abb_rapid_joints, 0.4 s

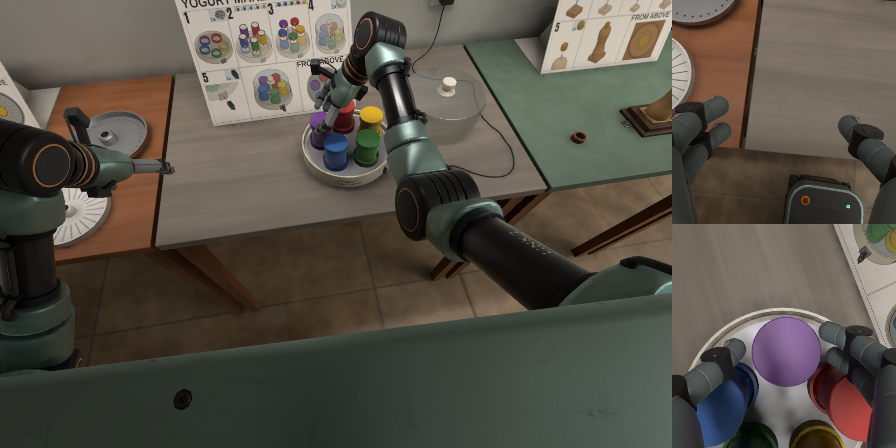R joints 49 -10 58 19 -92 22, 680 -38 120, 18 46 -87, 97 -23 8, 60, tips 0 -39 145, 12 35 146, -12 42 147. L joints 11 30 135 26 -109 116, 489 310 201, 54 6 -84, 10 -99 0, 86, tips 0 52 145, 12 -51 147, -12 -51 147. Torso joints 746. Base. Camera 118 -7 638, 46 -6 -89, -12 -99 0
T_ROB_R: MoveAbsJ [48.6,-10.1,58.4,19.5,-92.5,22.1], vmax, fine, tool0;
T_ROB_R: g_MoveTo 60.5;
T_ROB_R: Set_thumb [0.0,-39.3,145.4];
T_ROB_R: Set_index [11.5,34.7,145.9];
T_ROB_R: Set_middle [-11.5,41.8,146.8];
T_ROB_L: MoveAbsJ [11.1,29.8,135.3,25.8,-109.1,115.7], vmax, fine, tool0;
T_ROB_L: g_MoveTo 85.8;
T_ROB_L: Set_thumb [0.0,52.3,145.5];
T_ROB_L: Set_index [11.5,-50.6,146.6];
T_ROB_L: Set_middle [-11.5,-50.7,147.1];
Set_torso [745.9];
Set_base [0.0,0.0,0.0];

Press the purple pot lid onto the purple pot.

T_ROB_R: MoveAbsJ [42.7,-13.1,71.0,16.5,-98.9,24.3], vmax, fine, tool0;
T_ROB_R: g_MoveTo 76.0;
T_ROB_R: Set_thumb [0.0,-46.7,145.3];
T_ROB_R: Set_index [11.5,45.3,146.8];
T_ROB_R: Set_middle [-11.5,46.7,146.7];
T_ROB_L: MoveAbsJ [11.1,29.9,135.3,25.9,-109.1,115.7], vmax, fine, tool0;
T_ROB_L: g_MoveTo 86.1;
T_ROB_L: Set_thumb [0.0,52.6,145.2];
T_ROB_L: Set_index [11.5,-50.3,146.5];
T_ROB_L: Set_middle [-11.5,-51.0,147.1];
Set_base [0.1,0.0,0.0];
